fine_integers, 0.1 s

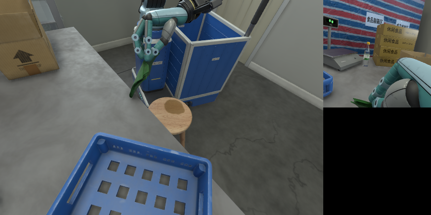R 472 589 828, 44 39 -81, 90 -25 36, 0, tips 13 56 146, 24 60 149, 5 73 148, -15 68 143, -33 69 129. Camera 602 967 1068, -30 -57 -76, -93 36 10
47172,58899,82822,-22727,-19114,-9614,0,1337,5569,14564,2400,5979,14943,467,7328,14805,-1492,6820,14327,-3285,6900,12911

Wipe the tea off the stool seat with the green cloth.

40967,57152,81504,-23398,-18691,-9507,0,2186,8362,13140,2310,3849,13966,514,6692,14494,-1486,6764,14311,-3296,6901,12909
